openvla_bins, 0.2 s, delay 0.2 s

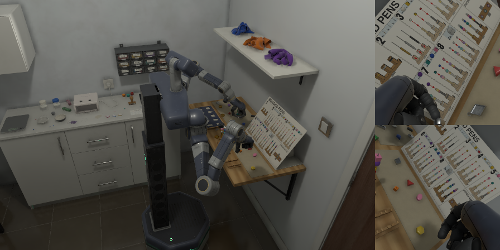R 294 139 1551, 0 82 57, 70 -41 59, 13, tips 17 27 106, 18 66 108, 6 43 74, -10 40 66, -21 39 59. L 346 -51 1929, 1 82 57, -96 -14 22, 1, tips 18 -34 106, 19 -57 108, 7 -44 65, -10 -42 58, -22 -41 53. Base. Camera 2062, 0 -82 -57

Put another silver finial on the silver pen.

128 128 128 128 128 128 35 128 128 128 128 128 128 128 128 128 128 128 128 128 128 128 107 140 99 128 134 132 0 128 128 128 128 128 128 128 128 128 128 128 128 128 128 128 128 128 128
